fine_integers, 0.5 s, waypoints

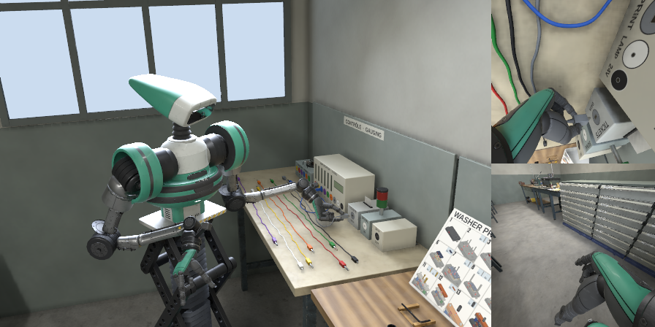R 277 -196 91, 60 0 -80, -1 -100 -1, 72, tips 15 -12 123, 15 106 124, 6 43 74, -10 40 66, -22 39 60. L 285 628 53, 98 19 -7, 5 9 99, 5, tips 15 -33 124, 16 -60 125, 7 -45 63, -10 -43 56, -22 -42 51. Base. Camera 1170 -859 850, -67 68 -30, 72 69 -5
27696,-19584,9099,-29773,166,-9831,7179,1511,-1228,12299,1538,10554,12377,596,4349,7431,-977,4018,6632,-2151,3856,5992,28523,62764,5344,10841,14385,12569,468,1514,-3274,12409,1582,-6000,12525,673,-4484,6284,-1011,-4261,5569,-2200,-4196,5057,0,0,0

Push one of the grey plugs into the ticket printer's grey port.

27676,-19606,9095,-29770,172,-9832,7147,1492,-1200,12307,1563,10563,12422,598,4348,7422,-978,4024,6618,-2133,3856,5986,28793,63132,5011,10715,14562,12883,0,1711,-5107,11810,1863,-4272,11904,669,-4491,6285,-1060,-4203,5622,-2162,-4196,5056,4,9,-2
